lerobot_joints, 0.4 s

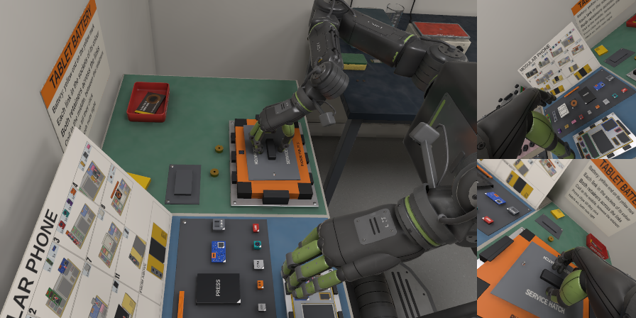R joints 94 48 -93 131 55 -84 85, 426 -134 45, 0 0 -100, 100 1 0, 35, tips 15 23 124, 23 73 125, 6 73 125, -10 40 65, -21 39 58. L joints 114 70 -73 118 88 -96 47, 408 296 248, 0 0 -100, -100 0 0, 96, tips 15 12 123, 21 -106 124, 4 -106 125, -13 -107 122, -28 -104 102. Torso joints 337. Base. Camera 575 534 710, -7 -68 -73, -100 3 7
{"right_j1.pos": 93.7, "right_j2.pos": 47.5, "right_j3.pos": -92.8, "right_j4.pos": 131.2, "right_j5.pos": 54.8, "right_j6.pos": -84.4, "right_j7.pos": 85.5, "right_grip.pos": 37, "right_thumb_x.pos": 15.2, "right_thumb_y.pos": 22.7, "right_thumb_z.pos": 124.4, "right_index_x.pos": 23.2, "right_index_y.pos": 73.2, "right_index_z.pos": 124.7, "right_middle_x.pos": 6.3, "right_middle_y.pos": 72.9, "right_middle_z.pos": 124.5, "right_ring_x.pos": -9.7, "right_ring_y.pos": 40.0, "right_ring_z.pos": 64.9, "right_little_x.pos": -21.2, "right_little_y.pos": 39.3, "right_little_z.pos": 58.5, "left_j1.pos": 113.7, "left_j2.pos": 70.1, "left_j3.pos": -72.6, "left_j4.pos": 118.1, "left_j5.pos": 88.4, "left_j6.pos": -96.2, "left_j7.pos": 47.3, "left_grip.pos": 100, "left_thumb_x.pos": 15.1, "left_thumb_y.pos": 12.0, "left_thumb_z.pos": 123.1, "left_index_x.pos": 21.1, "left_index_y.pos": -105.7, "left_index_z.pos": 124.2, "left_middle_x.pos": 4.0, "left_middle_y.pos": -106.2, "left_middle_z.pos": 125.3, "left_ring_x.pos": -12.5, "left_ring_y.pos": -106.9, "left_ring_z.pos": 121.5, "left_little_x.pos": -28.1, "left_little_y.pos": -104.4, "left_little_z.pos": 102.2, "t1.pos": 336.7, "forward.pos": 0.0, "left.pos": 0.0, "turn_left.pos": 0.0}

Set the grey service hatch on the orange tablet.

{"right_j1.pos": 93.4, "right_j2.pos": 47.6, "right_j3.pos": -93.0, "right_j4.pos": 131.2, "right_j5.pos": 54.5, "right_j6.pos": -84.2, "right_j7.pos": 85.5, "right_grip.pos": 0, "right_thumb_x.pos": 18.7, "right_thumb_y.pos": 59.9, "right_thumb_z.pos": 110.6, "right_index_x.pos": 21.6, "right_index_y.pos": 54.5, "right_index_z.pos": 120.4, "right_middle_x.pos": 5.3, "right_middle_y.pos": 53.1, "right_middle_z.pos": 118.9, "right_ring_x.pos": -9.7, "right_ring_y.pos": 40.3, "right_ring_z.pos": 60.5, "right_little_x.pos": -20.9, "right_little_y.pos": 39.5, "right_little_z.pos": 55.3, "left_j1.pos": 113.7, "left_j2.pos": 70.1, "left_j3.pos": -72.6, "left_j4.pos": 118.1, "left_j5.pos": 88.3, "left_j6.pos": -96.2, "left_j7.pos": 47.3, "left_grip.pos": 100, "left_thumb_x.pos": 15.1, "left_thumb_y.pos": 12.0, "left_thumb_z.pos": 123.1, "left_index_x.pos": 21.1, "left_index_y.pos": -105.6, "left_index_z.pos": 124.2, "left_middle_x.pos": 4.0, "left_middle_y.pos": -106.2, "left_middle_z.pos": 125.3, "left_ring_x.pos": -12.5, "left_ring_y.pos": -106.9, "left_ring_z.pos": 121.5, "left_little_x.pos": -28.1, "left_little_y.pos": -104.4, "left_little_z.pos": 102.2, "t1.pos": 336.6, "forward.pos": 0.0, "left.pos": 0.0, "turn_left.pos": 0.0}
